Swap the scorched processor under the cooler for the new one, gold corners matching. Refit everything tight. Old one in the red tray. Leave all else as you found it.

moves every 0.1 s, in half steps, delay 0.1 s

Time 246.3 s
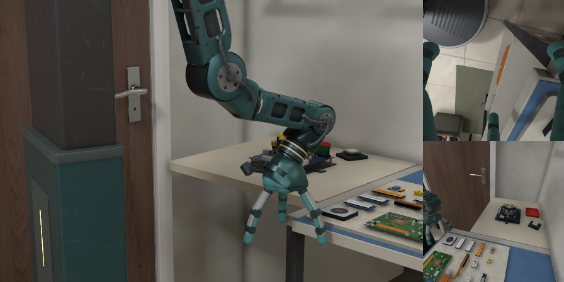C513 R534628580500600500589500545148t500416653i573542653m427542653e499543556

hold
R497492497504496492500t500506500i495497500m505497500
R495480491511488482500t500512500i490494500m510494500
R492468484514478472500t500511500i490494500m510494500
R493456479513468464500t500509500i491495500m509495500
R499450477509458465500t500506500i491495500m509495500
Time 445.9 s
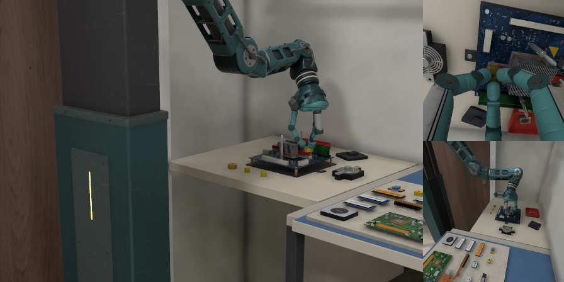C513 R564608695500600501454499589010t500487652i512507652m489506651e512546661

R499492496499382498500t500502499i496498498m503498498
R501496497499382498500t500496502i502501501m495503503
R501502497500384500500
R502510499500386500500
R502514499499408498500m498501500
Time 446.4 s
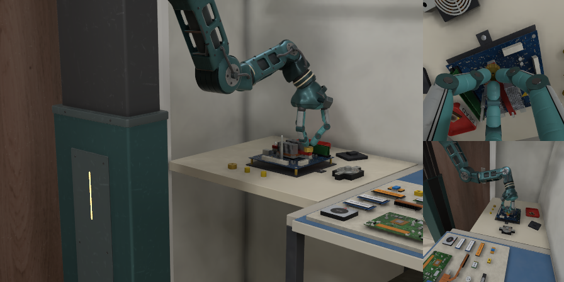C513 R563607695499600500400499502010t500486652i512507652m489507652e501555648

R501512497499490498500
R499514498500572500500
R498514501501610502500
R501512502500618500500
R501512502498620501500m500500501
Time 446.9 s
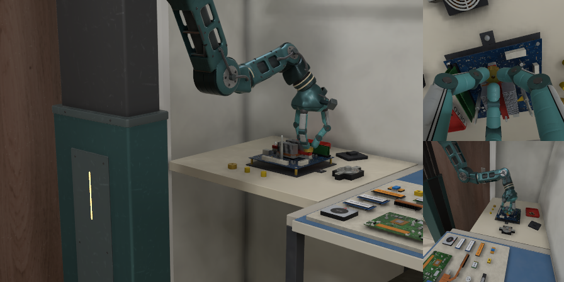C513 R564608695500600500400500499013t500485653i512507652m487508652e502555648

R501512502498622501500
R501510502498622501500
R500506500498606501500i501501502
R500498500498524501500
R500492500497434499500
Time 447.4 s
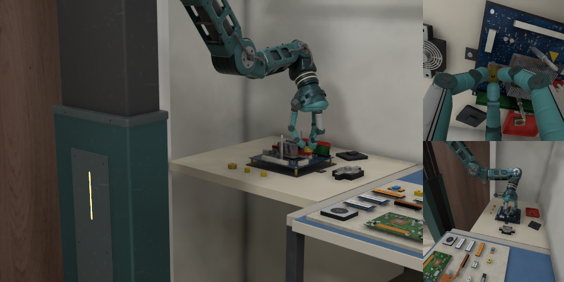C513 R564608695500600502460499592014t500484653i513508652m487507652e513545662

R499492498497392499500t500501499
R498494494497384499500
R499498496499382498500i499500499
R501500497499390498500
R502500499499432498500t500500501
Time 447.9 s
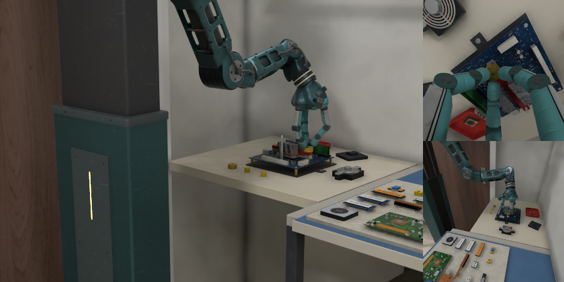C513 R563607695499600500404499527014t500485652i514508653m487508653e503554651

R502500499499476498500
hold
hold
R499508498500454500500
R499514498500416500500
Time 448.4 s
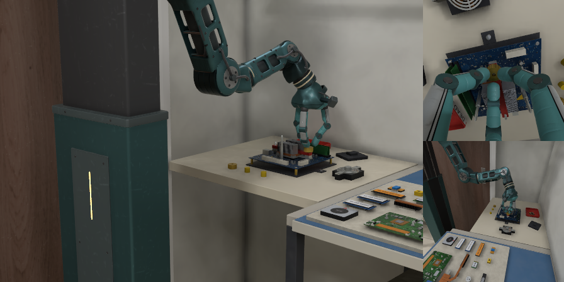C513 R564607695500600500400500497014t500485653i513508653m487508653e501556647

R499512498500474500500
R500512500501560502500t500499500
R500514500501606502500
R500512500500618500500t500499500m500500499
R501512502498620501500
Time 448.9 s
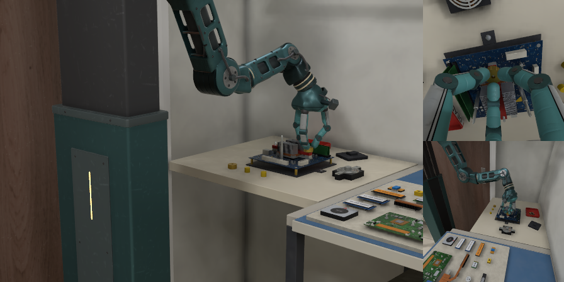C513 R564608695500600501400500505014t500485652i513508652m486508653e502555648

R501510502498620501500
R500508500498620501500
R500506500498616501500m501500500
R500498500498542501500
R500492500498448501500m501500501
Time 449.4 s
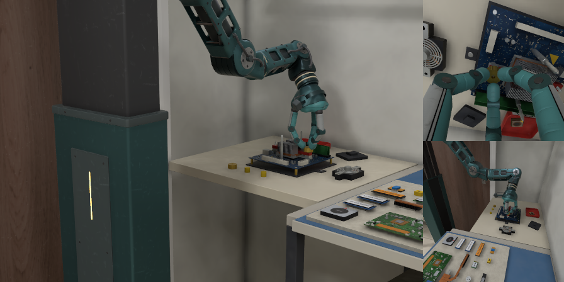C513 R564608695500600501458499591014t500485652i514508652m486508652e513545662

R500490500500396500500
R499494496499384498500
R499498496499382498500
R499500498499382498500
R502506499500384500500
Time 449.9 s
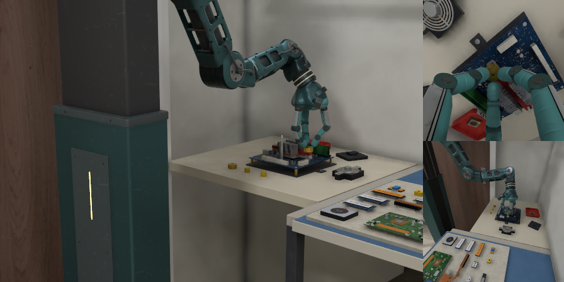C513 R563607695500600500409499542014t500484652i514508653m487508653e504553651

R502512499500390500500
R502512499499456498500
R499512498499546498500
R500514500500600500500
R501512502500616500500
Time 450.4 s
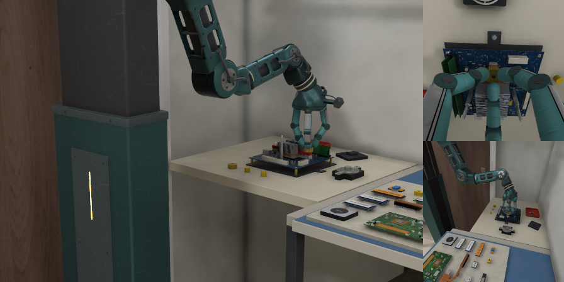C513 R564608695500600500402500480014t500484653i513507652m487508653e500556645

R500512500500620500500t500501500
R500512500500622500500
R500510500498622501500
R500508500499620503500m500500499
R502500499496560501500
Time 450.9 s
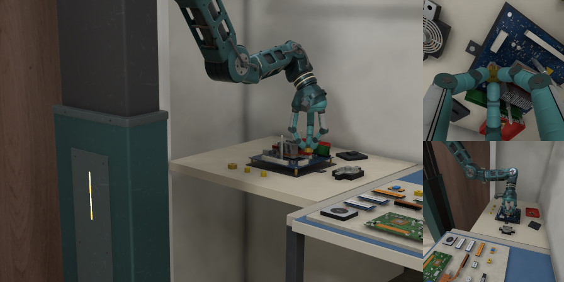C513 R564608695501600502437499578014t500484653i513508652m487507653e509548658

R500492500496466501500i500500501m499500500
R500490500498404501500
R499494496497384499500
R498496494499382498500
R499500496499382498500i500500499
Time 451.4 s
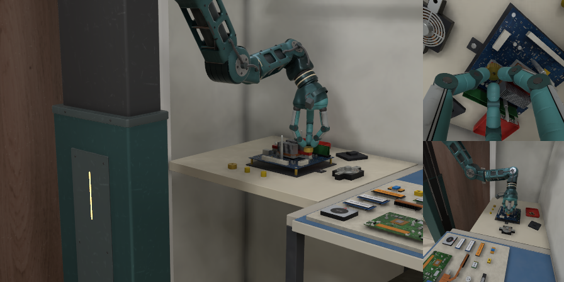C513 R564607696499600501424499564014t500485652i514508653m487508652e506551655

R502506499499384498500
R502512499500386500500
R502512499502438499500
R499510498501528497500
R497512499500592500500t500499500i500500501
